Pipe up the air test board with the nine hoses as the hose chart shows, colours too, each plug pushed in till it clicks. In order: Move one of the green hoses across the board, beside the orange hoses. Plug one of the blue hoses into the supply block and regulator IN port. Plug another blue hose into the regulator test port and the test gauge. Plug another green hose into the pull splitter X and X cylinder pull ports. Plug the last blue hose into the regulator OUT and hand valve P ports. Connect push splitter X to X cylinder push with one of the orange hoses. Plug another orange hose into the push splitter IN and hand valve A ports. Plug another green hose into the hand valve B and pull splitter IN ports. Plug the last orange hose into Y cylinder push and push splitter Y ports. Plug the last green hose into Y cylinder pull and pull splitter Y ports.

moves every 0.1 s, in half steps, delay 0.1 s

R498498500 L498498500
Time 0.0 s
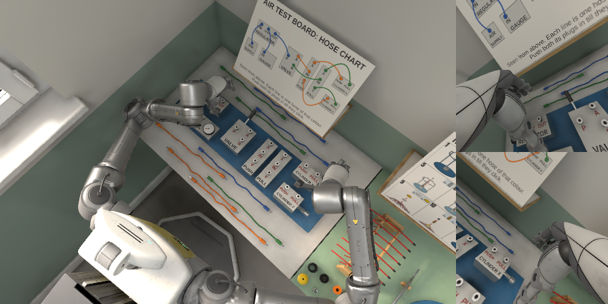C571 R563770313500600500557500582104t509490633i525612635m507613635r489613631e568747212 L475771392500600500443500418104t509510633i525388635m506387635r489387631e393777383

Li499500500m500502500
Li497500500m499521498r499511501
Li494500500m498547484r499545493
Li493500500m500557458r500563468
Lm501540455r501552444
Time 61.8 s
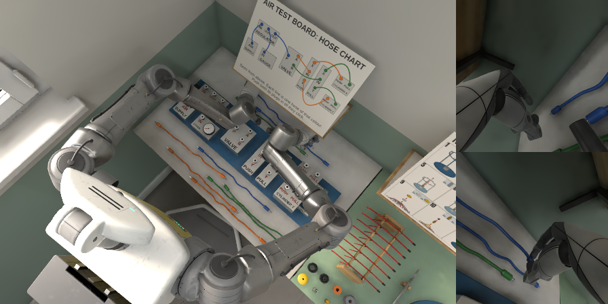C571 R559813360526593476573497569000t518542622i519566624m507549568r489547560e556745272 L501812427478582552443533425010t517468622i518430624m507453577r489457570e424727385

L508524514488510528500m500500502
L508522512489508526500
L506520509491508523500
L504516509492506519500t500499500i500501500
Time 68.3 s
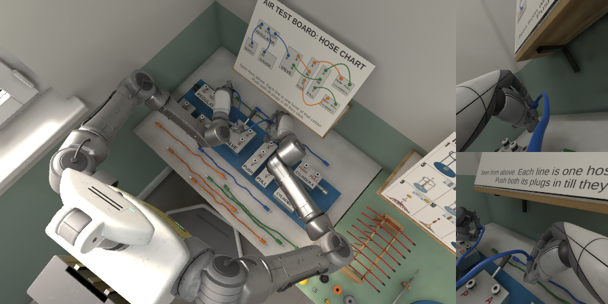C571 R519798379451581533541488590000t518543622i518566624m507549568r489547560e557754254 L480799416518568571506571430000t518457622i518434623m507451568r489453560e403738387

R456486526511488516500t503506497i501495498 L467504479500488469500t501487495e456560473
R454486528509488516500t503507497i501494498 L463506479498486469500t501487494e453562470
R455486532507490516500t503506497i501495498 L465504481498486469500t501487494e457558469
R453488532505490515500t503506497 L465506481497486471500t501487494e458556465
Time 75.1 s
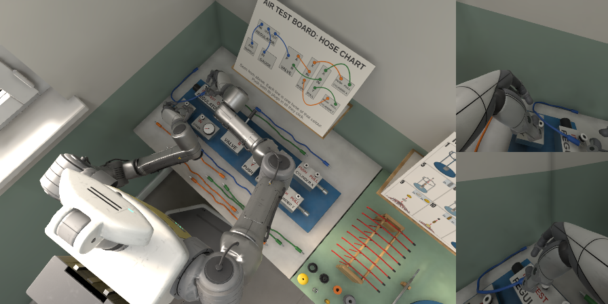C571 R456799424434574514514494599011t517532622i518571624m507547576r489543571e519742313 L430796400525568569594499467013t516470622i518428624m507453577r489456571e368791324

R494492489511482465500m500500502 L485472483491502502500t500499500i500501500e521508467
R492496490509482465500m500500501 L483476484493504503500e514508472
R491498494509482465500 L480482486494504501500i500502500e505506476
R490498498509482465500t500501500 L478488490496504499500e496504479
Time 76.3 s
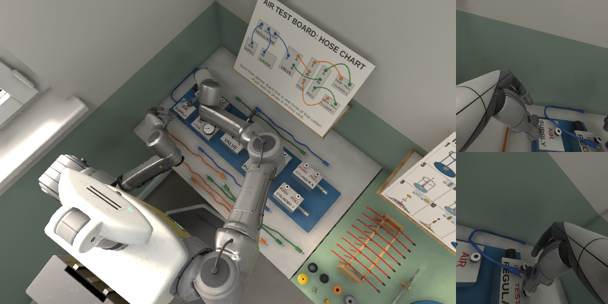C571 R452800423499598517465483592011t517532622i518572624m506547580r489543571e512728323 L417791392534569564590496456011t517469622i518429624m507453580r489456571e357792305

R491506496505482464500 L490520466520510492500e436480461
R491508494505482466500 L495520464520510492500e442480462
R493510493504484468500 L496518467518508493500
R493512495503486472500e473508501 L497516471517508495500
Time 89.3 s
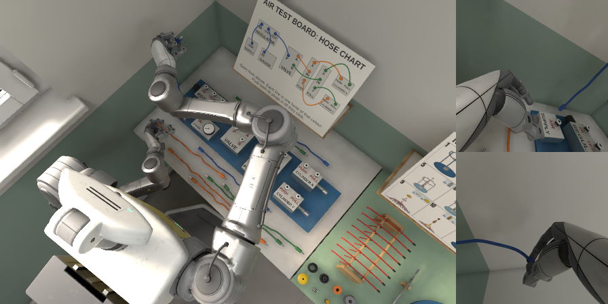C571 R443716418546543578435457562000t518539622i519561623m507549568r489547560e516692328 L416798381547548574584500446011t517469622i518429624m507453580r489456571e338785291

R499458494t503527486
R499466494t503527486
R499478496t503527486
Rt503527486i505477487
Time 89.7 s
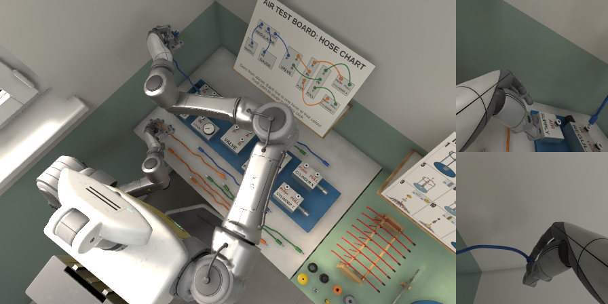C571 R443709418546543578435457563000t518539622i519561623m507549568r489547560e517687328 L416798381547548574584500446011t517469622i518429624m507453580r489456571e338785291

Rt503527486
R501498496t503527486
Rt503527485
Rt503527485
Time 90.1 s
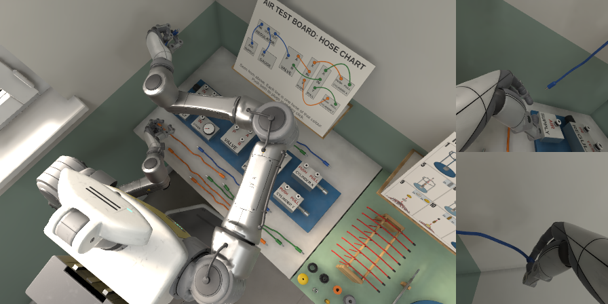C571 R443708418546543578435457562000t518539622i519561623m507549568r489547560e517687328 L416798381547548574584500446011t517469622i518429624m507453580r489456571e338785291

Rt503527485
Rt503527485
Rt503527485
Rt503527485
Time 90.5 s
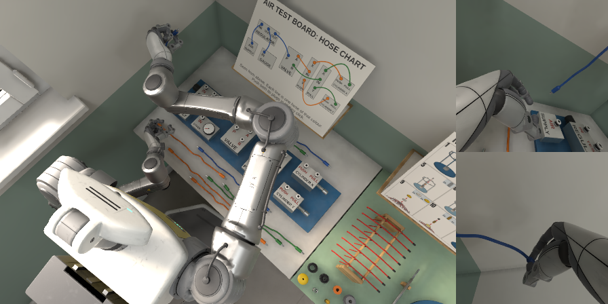C571 R443708418546543578435457562000t518539622i519562623m507549568r489547560e517687328 L416798381547548574584500446011t517469622i518429624m507453580r489456571e338785291

Rt503527485
Rt503527485
Rt503527485
Rt503527485
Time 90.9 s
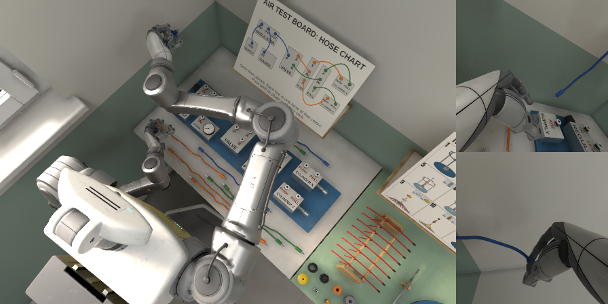C571 R443708418546543578435457562000t518539622i519562623m507549568r489547560e517687328 L416798381547548574584500446011t517469622i518429624m507453580r489456571e338785291

Rt503527485
Rt503527485
Rt503527485
Rt503527485
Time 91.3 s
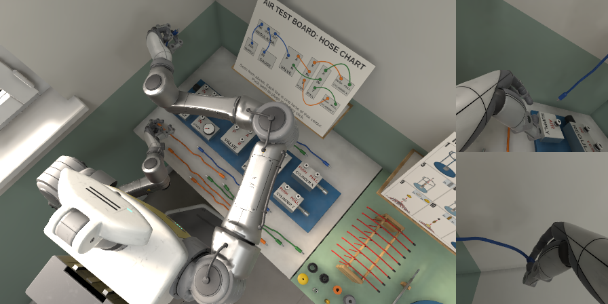C571 R443708418546543578435457562000t518540622i519562623m507549568r489547560e517687328 L416798381547548574584500446011t517469622i518429624m507453580r489456571e338785291

Rt503527485
Rt503527485
Rt503527485
Rt503527485
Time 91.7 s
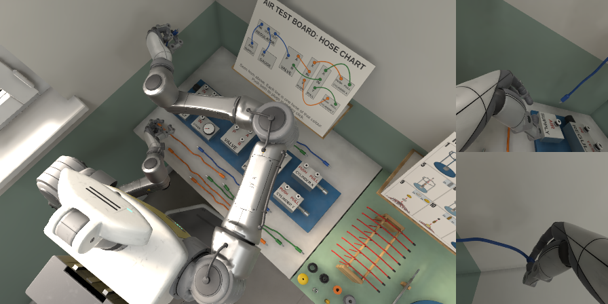C571 R443708418546543578435457562000t518540622i519562623m507549568r489547560e517687328 L416798381547548574584500446011t517469622i518429624m507453580r489456571e338785291

Rt503527485
Rt503527485
Rt503527485
Rt503527485
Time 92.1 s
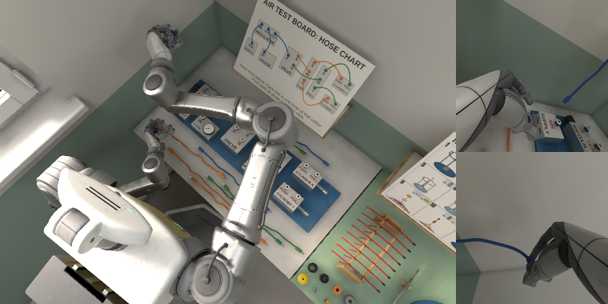C571 R443708418546543578435457562000t518540622i519562623m507549568r489547560e517687328 L416798381547548574584500446011t517469622i518429624m507453580r489456571e338785291

Rt503527485
Rt503527485
Rt503527485
Rt503527485
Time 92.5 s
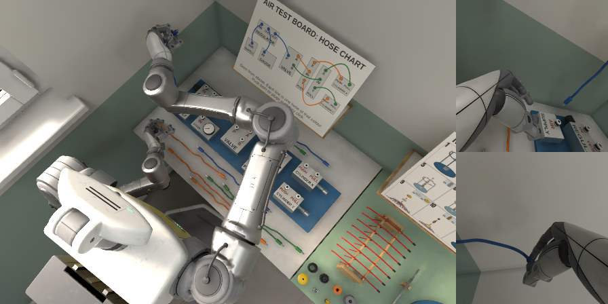C571 R443708418546543578435457562000t518540622i519562623m507549568r489547560e517687328 L416798381547548574584500446011t517469622i518429624m507453580r489456571e338785291

Rt503527485
Rt503527485
Rt503527485
Rt503527485
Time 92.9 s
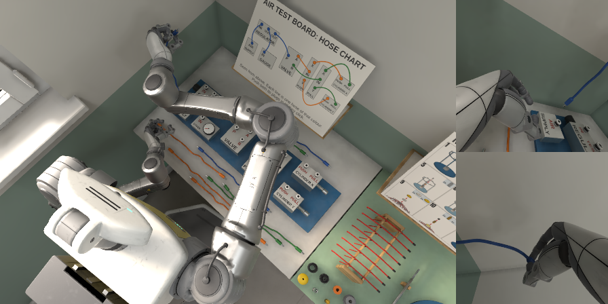C571 R443708418546543578435457562000t518540622i519562623m507549568r489547560e517687328 L416798381547548574584500446011t517469622i518429624m507453580r489456571e338785291

Rt503527485
Rt503527485
Rt503527485i505477487
Rt503527485
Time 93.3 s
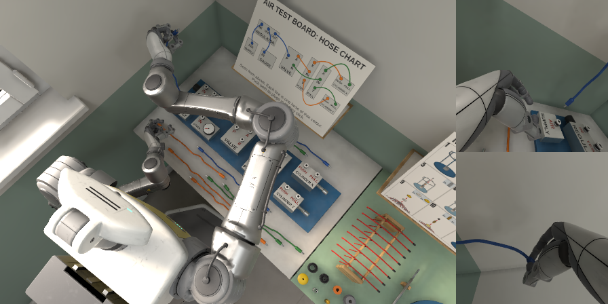C571 R443708418546543578435457562000t518540622i519562623m507549568r489547560e517687328 L416798381547548574584500446011t517469622i518429624m507453580r489456571e338785291

Rt503527485
Rt503527485
Rt503527485
Rt503527485
Rt503527485 L504496501
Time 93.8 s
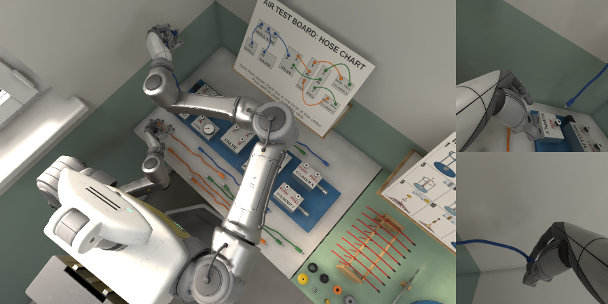C571 R443708418546543578435457562000t518540622i519562623m507549568r489547560e517687328 L416798381547548574584500446011t517469622i518429624m507453580r489456571e338785291

Rt503527485 L516488513501496504500
Rt503527485 L526480532504492509500
Rt503527485 L533474551506488513500e569532552
Rt503527485 L534474566506488511500e573528565
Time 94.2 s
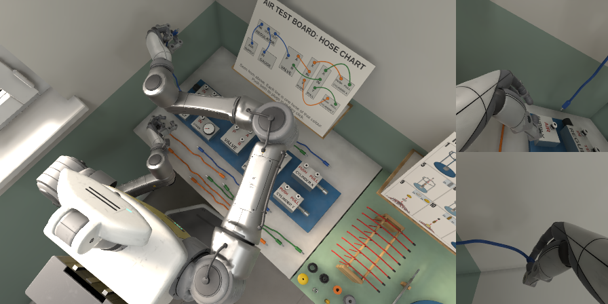C571 R443707418546543578435457562000t518540622i519562623m507549568r489547560e517687328 L419796386543549576586505449011t517469622i518429624m507453580r489456571e343787294

Rt503527485 L530480575503490507500e566520568
Rt503527485 L524490574500492500500e553512561
Rt503527485 L518498567496496497500e537504552
Rt503527485 L514506554497500495500e525502541
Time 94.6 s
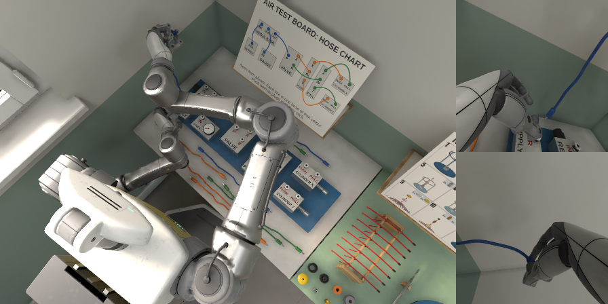C571 R443708418546543578435457562000t518540622i519562623m507549568r489547560e517687328 L424793401536549579589508455011t517469622i518429624m507453580r489456571e356792307

Rt503527485 L509514538499500496500e513500527
Rt503527485 L504518523
Rt503527484 L500512510
Rt503527484
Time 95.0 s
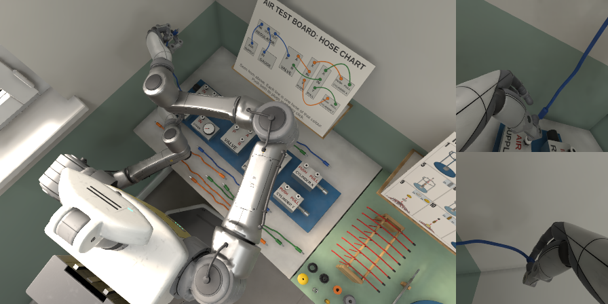C571 R443708418546543578435457562000t518540622i519562623m507549568r489547560e517687328 L426796409536549579589506455011t517469622i518429624m507453580r489456571e360792313

Rt503527484
Rt503527485
Rt503527485
Rt503527485
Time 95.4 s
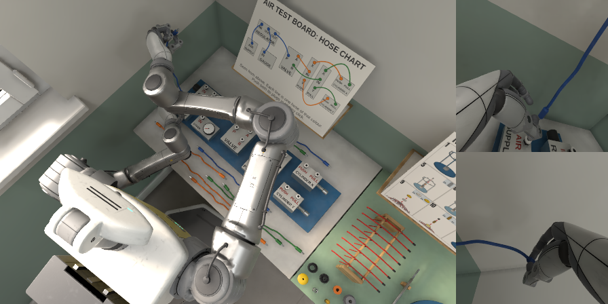C571 R443707418546543578435457562000t518540622i519562623m507549568r489547560e517687328 L426797409537549579589506455011t517469622i518429624m507453580r489456571e360792313

Rt503527485
Rt503527485 L502498500498500500500t500503500i500498500
Rt503527485 L508498510496500497500t499504500i499496500
Rt503527485 L515498519495500495500
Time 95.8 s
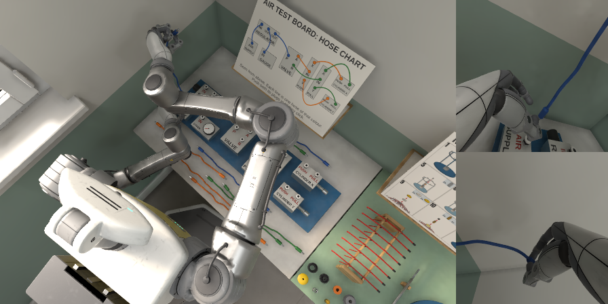C571 R443707418546543578435457562000t518540622i519562623m507549568r489547560e517687328 L426797410537550578589505455013t516470622i518428624m507453580r489456571e360792313

Rt503527485 L518498524493500495500
Rt503527485 L514498521493500497500i500501500
Rt503527485 L511498516i500501500
Rt503527485 L506498509
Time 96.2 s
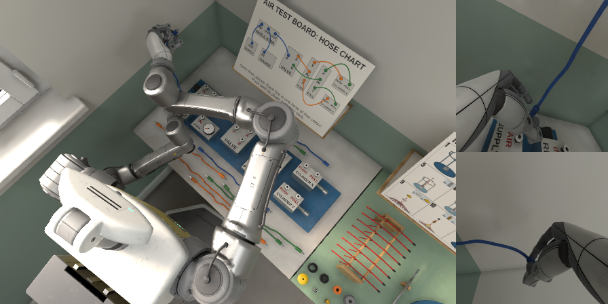C571 R443708418546543578435457563000t518540622i519562623m507549568r489547560e517687328 L429797415539552576589500455017t516472622i517426624m507453580r489456571e364792316

Rt503527485 L503498505
Rt503527485
Rt503527485
Rt503527484
Rt502527484 Lt500497500i500503500
Rt502527485 Lt501495500i501505500
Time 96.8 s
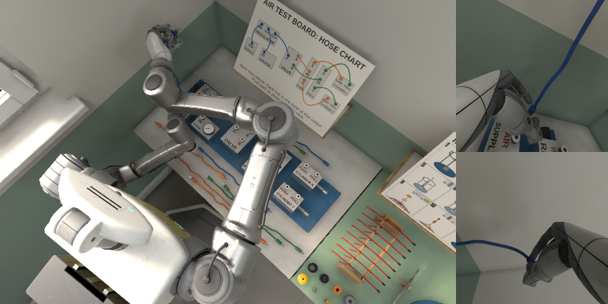C571 R443708418546543578435457562000t518540622i519562623m507549568r489547560e517687328 L430797416539553576589500455017t516472622i517426624m507453580r489456571e366792317

Rt502527485 Lt500498500i500502500
Rt502527485 Lt501495499i501505498m500500499
Rt502527484 Lt500498500i500502500m500499500
Rt502527484 Lt500496499i500505499m500500499
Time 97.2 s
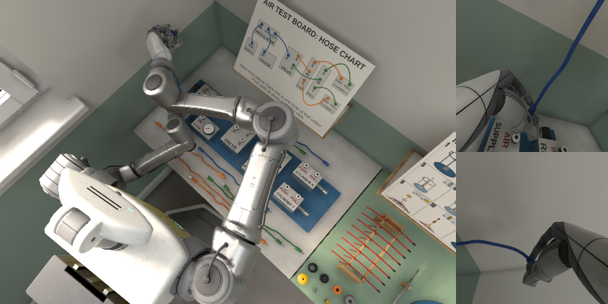C571 R443708418546543578435457562000t518540622i519562623m507549568r489547560e517687328 L430797416538553576589500455009t517468622i518431623m507453580r489456571e366792317

Rt502527484 Lt500501500i500499500m500500501
Rt502527484 Lt500501500i500499500
Rt502527485
Rt502527485
Rt502527484 L500500498498500498500
Rt502527484 L500500500e498498508
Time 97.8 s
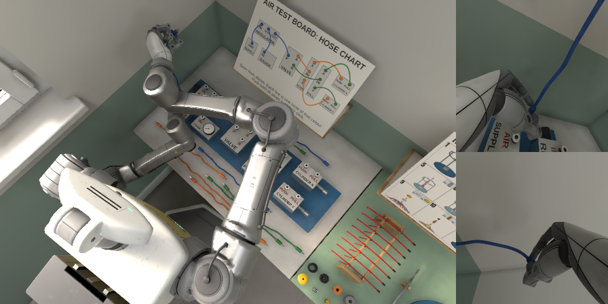C571 R443708418546543578435457562000t518540622i519562623m507549568r489547560e517687328 L430797416539553576589500455009t517467622i518431623m507453580r489456571e366792317

Rt502527484 L498500500498500498500
Rt502527484 L500500500498500498500
Rt502527484
Rt502527484
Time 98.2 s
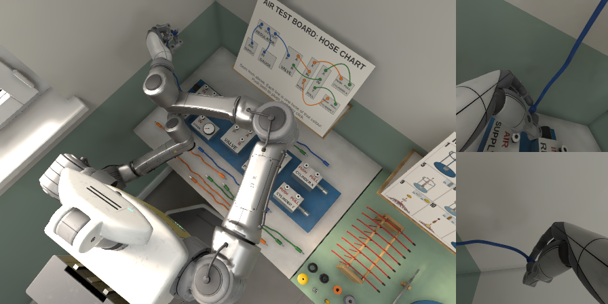C571 R443708418546543578435457562000t518540621i519562623m507549568r489547560e517687328 L430798417540553575589497455009t517467622i518431623m507453580r489456571e365792318

Rt502527484
Rt502527484
Rt502527484
Rt502527485
Rt502527485 Lt500498500i500502500
Rt502527484 Lt500496500i500505500
Rt502527484 Lt501496500
Rt502527484 Lt501496500i501505500
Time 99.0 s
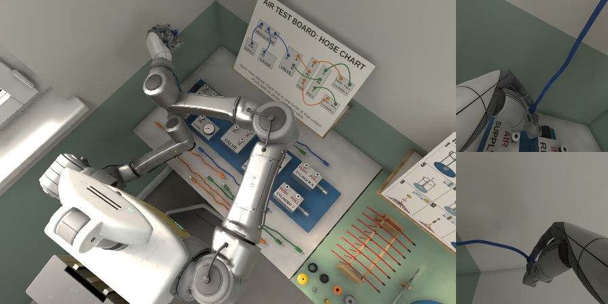C571 R443708418546543578435457562000t518540621i519562623m507549568r489547560e517687328 L430798416540553575589497455006t517466622i518433624m507453580r489456571e365792318

Rt502527484 Lt501496500i501505500
Rt502527484 Lt500499500i500502500
Rt502527484 Lt500493498i501507496m500500499r500500499
Rt502527484 Lt501483493i503517490m500500497r500500497
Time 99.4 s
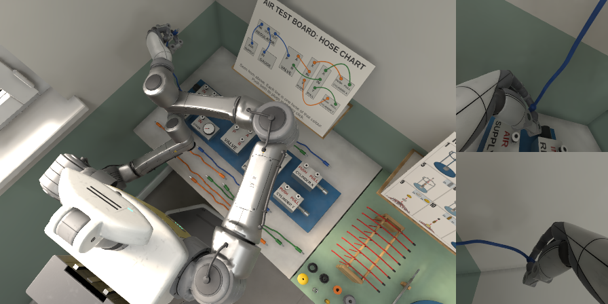C571 R443708418546543578435457562000t518540621i519562623m507549568r489547560e517687328 L430798416540553575589497455002t517463622i519437624m507453580r489456571e365792318

Rt502527484 Lt503474487i505525483m500500496
Rt502527484 Lt503474487r500500497
Rt502527484 Lt502474488i505524485m500500497r500500497
Rt502527484 Lt503475489m500500497r500500497
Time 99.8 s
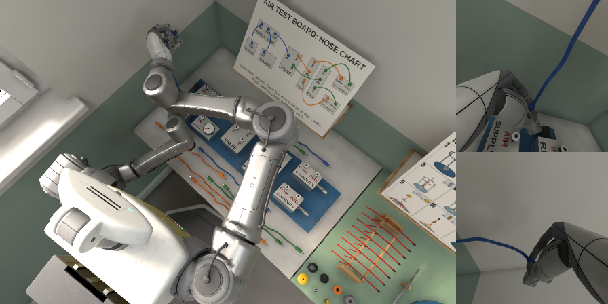C571 R443708418546543578435457562000t518540621i519562623m507549568r489547560e517687328 L430798416540553575589497455000t518460620i520439622m507453576r489456567e365792318

Rt502527484 Lt502475489m500500497r500500497
Rt502527484 Lt503475489m500500497r500499497
Rt502527484 Lt503475489i505524484m500500497r500499497
R502498498t502527484 L497492495t503475489m500500497r500499497
R510500502497500507500t502527484 L490480488500500498500t502475488m500500497r500499498
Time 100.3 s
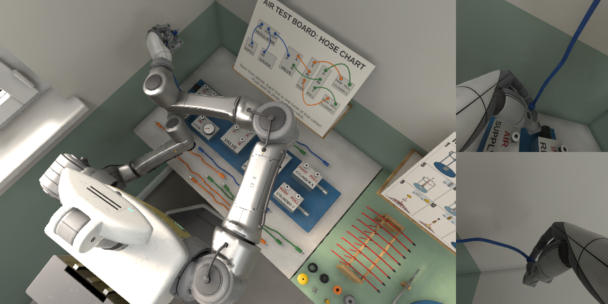C571 R443708418546543578435457562000t518540621i519562623m507549568r489547560e517687328 L430798416540553575589497455000t518459621i519439623m507453572r489455563e365792318

R517502507493500515500t502527484 L483470480501498494500t502475488m500499497
R524508511488500520500t502527484e520508492 L481466474502498492500t502475488r500498499
R528516514485500524500t502527484 L479470471504498491500t502475489m500499499
R530522516483500525500t502527484 L477472471504498489500t502475489e480498478
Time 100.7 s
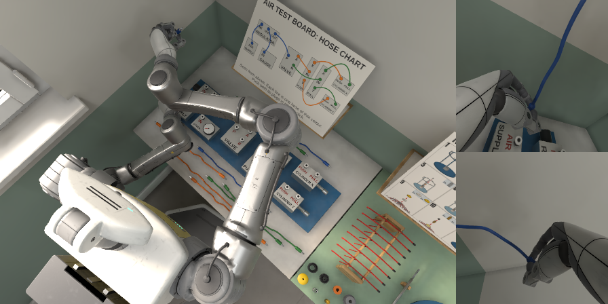C571 R445709420542551575439454565000t518540621i519562623m507549568r489547560e519688327 L427793413541551575589494455000t518459621i519439623m507452568r489454561e363792315

R530526516482502527500t502527484 L479476471504496489500t502475489e480496476
R530530514482502529500t502527484 L481480472504496489500t502475488e484498477
R528532512480502529500t502527484 L483486472504496489500t502475488
R527534509480502529500t502527484 L483488472504498489500t502475488
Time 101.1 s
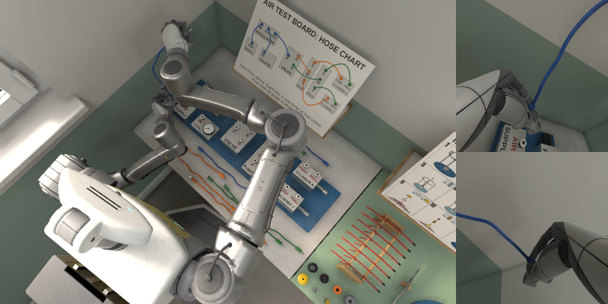C571 R451715423531567567449452571000t518540621i519562623m507549568r489547560e524693325 L422788408543546578590488457000t518459621i519439623m507452568r489453560e359792310

R525534509482502529500t502527484 L485488475502498488500t502475489
R523538507482502529500t502527484 L486490477502498490500t502475489
R522538504482504527500t502527484 L488492479504498491500t502475489
R520542502482504527500t502527484 L490494480504498491500t502475488
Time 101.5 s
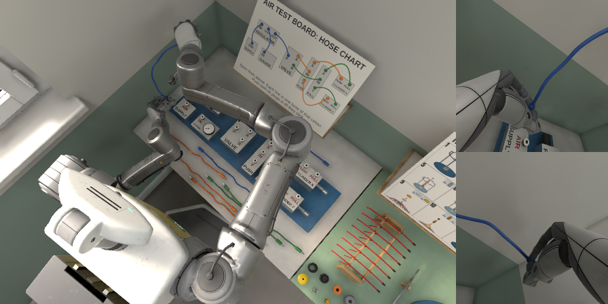C571 R455724425517581557460453579000t518540621i519562623m507549568r489547560e527699322 L419786403545541579589482458000t518459621i519439623m507452568r489453560e356792303

R516542499482506529500t502527484 L491494482503498493500t502475488e489496486
R515542495482506529500t502527484 L493494484503498494500t502475488e490496490
R512544492484506528500t502527484 L495496485503500494500t502475489e494498489
R510548490484506528500t502527484 L496496487503500494500t502475489e502502480
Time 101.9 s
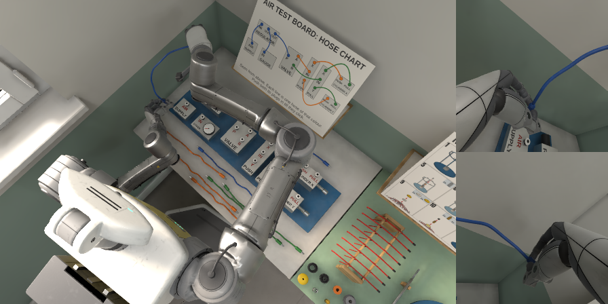C571 R458733425502589545472457586000t518540621i519562623m507549568r489547560e530706320 L417785400546537581589478459000t518459621i519439623m507452568r489453560e354791299

R508548489484506530500t502527484 L500496490t502475489e510504478
R509550487484506530500t502527484 L500498492502500498500t502475488e515502476
R507550487484508530500t502527484 L502500492t502475488e514502480
R505552485486508530500t502527484 L503502494t502475488e510502490
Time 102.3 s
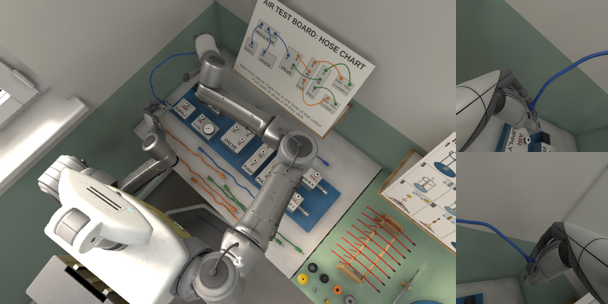C571 R459744423484593534484463592000t518540621i519562623m507549568r489547560e532714318 L417784398547534581588476459000t518459621i519439623m507452568r489453560e355791294

R501552486486508530500t502527484 L505502497t502475489
R501554486486508530500t502527484e501548482 L506502499500502500500t502476489
R499554485486508530500t502527484e500548482 L508502502500504502500t502475489
R499556485488508530500t502527484e498554477 L509506504499504504500t502475489
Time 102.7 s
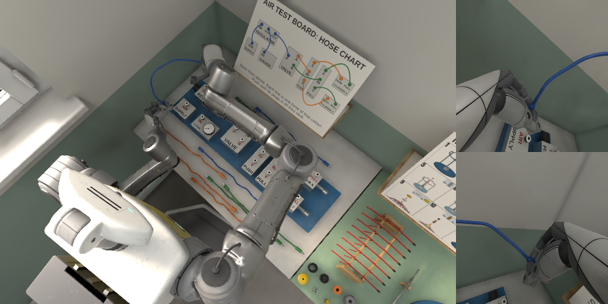C571 R459755421466591526496471596000t518540621i519562623m507549568r489547560e532725314 L418785398548534581588476458000t518460621i519439623m507452568r489453560e356792293

R498556487488510530500t502527484e492556478 L511506506499502504500t502475489
R498558489490510531500t502527484 L513508509499502506500t502475488
R496558491490510531500t502527484 L513510509498504508500t502475488
R497558495492510531500t502527484 L514512511498506508500t502475488
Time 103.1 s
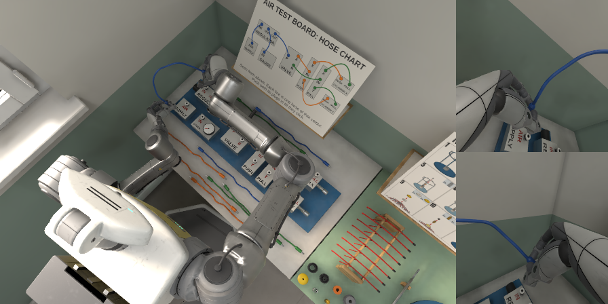C571 R458767419449583521508480598000t518540621i519562623m507549568r489547560e531736309 L420787400548536580588479457000t518459621i519439623m507452568r489453560e357792295

R496558499492510531500t502527484 L516514513498506510500t502476489
R495558505492510531500t502527484i505477487 L517516518498506512500t502476489
R496558509494510531500t502527484 L519520518497506514500t502475489
R496560511496510532500t502527484 L521522520497506514500t502475489
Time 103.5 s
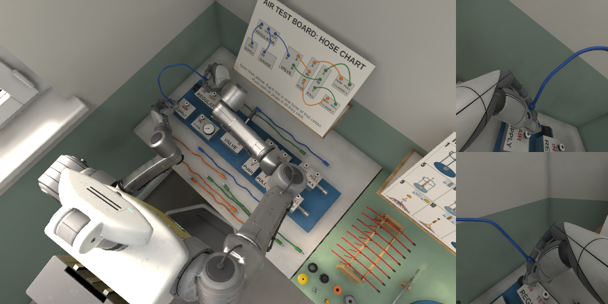C571 R456779419433571520518490598000t518540621i519562623m507549568r489547560e526748305 L423791403549541577587484453000t518460621i519439623m507452568r489453560e358792299

R497560516496510532500t501527484 L522524521497506514500t502475489e511502537
R494556519496510530500t501527484 L522526521497506514500t502475489e509500538
R494554521497510528500t501527484 L522528521497506514500t502475489
R492548521497508524500t501527484 L521530518498506512500t502475488
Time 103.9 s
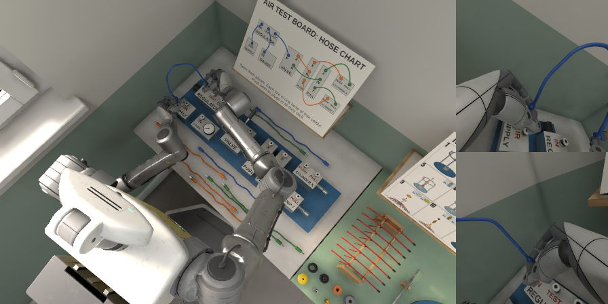C571 R454791423419555522526499597000t518540621i519562623m507549568r489547560e519754304 L428796407547547574586492450000t518459621i519439623m507452568r489453560e360793306

R492542521498506520500t501527484 L520530514498506510500t502475488
R490536518497504516500t501527484 L517530509499504506500t502475488
R497526516498504510500t501527484 L513526505499502504500t502476489
R506510511t501527484e483452537 Lt502476489
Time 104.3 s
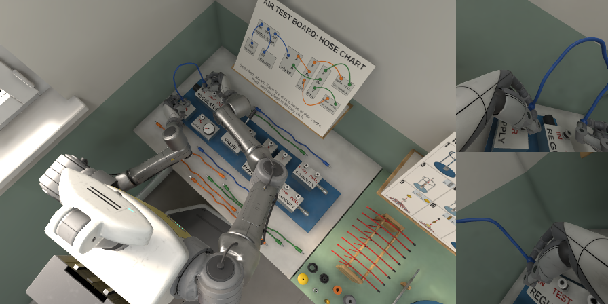C571 R452800427412542524529505596000t518540621i519562623m507549568r489547560e513748312 L432803411547551572585497447000t518459621i519439623m507452568r489453560e362793310

Rt501527484e489484514 L502502498t502476489
Rt501527484 Lt502475489
Rt501527484 Lt502475489
Rt501527484 Lt502475489
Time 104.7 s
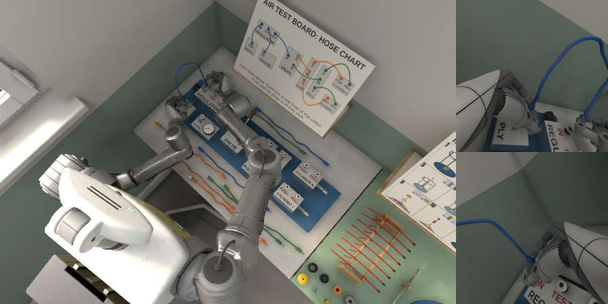C571 R453802429412541525530506595000t518540621i519562623m507549568r489547560e511742316 L433805412546552572585498447000t518459621i519439623m507452568r489453560e363793310

Rt501527484 Lt502475489
R499500494501502504500t501527484 L500500498t502475489
R500504492508502514500t501527484 L504504499t502475488
R500508492510500520500t501527484 L506508501500500502500t502475488
R499506494508498514500t501527484 L504512501t502475489
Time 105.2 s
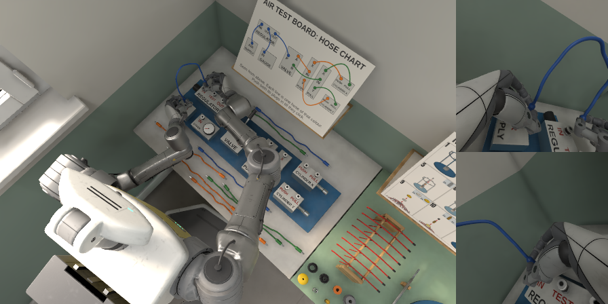C571 R453803429411537527531505595000t518540621i519562623m507549568r489547560e510742317 L433806412546552572585498447000t518459621i519439623m507452568r489453560e364793310

R499504496t501527484 L500514500t502476489
R499504494t501527484 L500510498t502476489
R501506494t501527484 L501506496t502475489e497498507
R501508494t501527484 L501506496t502475489
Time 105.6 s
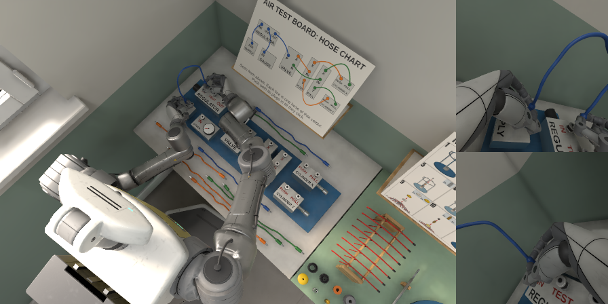C571 R452804429409531527529504595000t518540621i519562623m507549568r489547560e505743318 L433809412546553572585498447000t518459621i519439623m507452568r489453560e364793310

R501510496t501527484 L500508500t502475489
Rt501527485 Lt502475489
Rt501527485 L500506500498500500500t502476489
Rt501527485 Lt502476489
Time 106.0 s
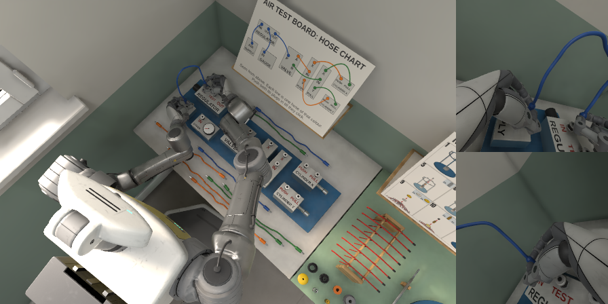C571 R452805429409530527529504596000t518540621i519562623m507549568r489547560e502744318 L433810412546552572585498447000t518459621i519439622m507452568r489453560e364792311

Rt501527485 Lt502476489
R501506494t501527485 Lt502476489
R501502494t501527485 Lt502476489
R499498496t501527485 Lt502476490
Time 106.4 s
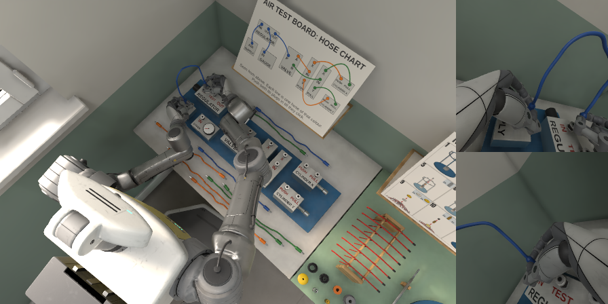C571 R452805429409531527529504595000t518540621i519562623m507549568r489547560e502744318 L433810412546552572585498447000t518459620i519439622m507452568r489453560e364793311

R499496496t501527485 L500506498t502476490
R497498495t501527485 Lt502476490
R499500496t501527485 Lt502476489
R499504496t501527485 Lt502476489
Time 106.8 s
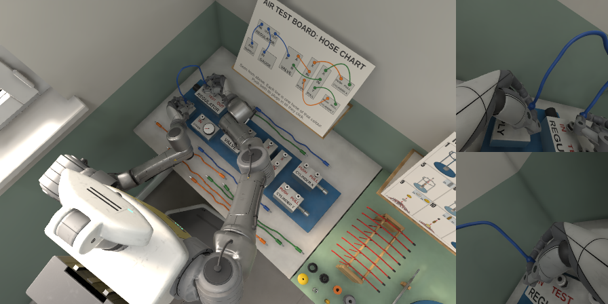C571 R452804429409531527530504595000t518540621i519562623m507549568r489547560e504743318 L433810412546552571585498447000t518459620i519439622m507452568r489453560e364793311

R499506496t501527485 Lt502476489
R499508496t501527485 Lt502476490
Rt501527485 Lt501476490
Rt501527485 Lt501476490
